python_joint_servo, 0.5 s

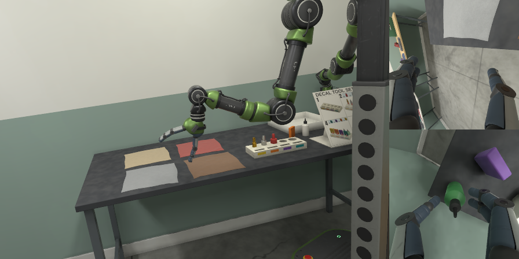R joints 39 41 42 -29 -53 -132, 571 -670 867, -1 0 -100, -26 97 0, 53, tips 0 -36 145, 12 35 147, -12 34 146. L joints 62 10 105 1 -109 0, 337 694 972, 34 62 -70, -33 -62 -71, 126, tips 0 75 145, 12 -74 147, -12 -74 147. Torso joints 691. Base. Camera -679 1208 1331, 83 -50 -25, -54 -84 -12
right.servo_j([0.678, 0.707, 0.734, -0.503, -0.917, -2.308])
right.gripper.move(0.053)
right.move_thumb(0.000, -0.036, 0.145)
right.move_index(0.012, 0.035, 0.147)
right.move_middle(-0.012, 0.034, 0.146)
left.servo_j([1.082, 0.175, 1.828, 0.009, -1.910, -0.004])
left.gripper.move(0.126)
left.move_thumb(0.000, 0.075, 0.145)
left.move_index(0.012, -0.074, 0.147)
left.move_middle(-0.012, -0.074, 0.147)
torso.move(0.691)
base.move(0.000, 0.000, 0.000)

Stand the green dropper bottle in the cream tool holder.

right.servo_j([0.678, 0.718, 0.693, -0.516, -0.887, -2.287])
right.gripper.move(0.045)
right.move_thumb(0.000, -0.031, 0.145)
right.move_index(0.012, 0.031, 0.146)
right.move_middle(-0.012, 0.030, 0.146)
